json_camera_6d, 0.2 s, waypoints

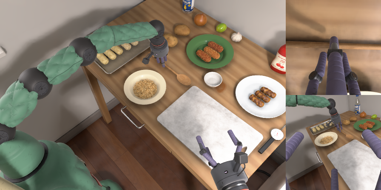R 204 130 763, -24 -76 61, 88 -44 -20, 102. L 99 -169 1292, 19 45 87, 93 20 -31, 30. Camera 1016, -7 -55 -83
{"right": {"position": [0.204, 0.130, 0.763], "rotation": [-0.415, -0.484, -0.770, 0.876, -0.440, -0.196], "gripper": 0.102}, "left": {"position": [0.099, -0.169, 1.292], "rotation": [0.313, -0.868, 0.385, 0.931, 0.200, -0.306], "gripper": 0.030}}

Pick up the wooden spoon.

{"right": {"position": [0.204, 0.130, 0.763], "rotation": [-0.417, -0.483, -0.770, 0.876, -0.440, -0.198], "gripper": 0.102}, "left": {"position": [0.101, -0.161, 1.303], "rotation": [0.302, -0.871, 0.388, 0.933, 0.188, -0.305], "gripper": 0.021}}
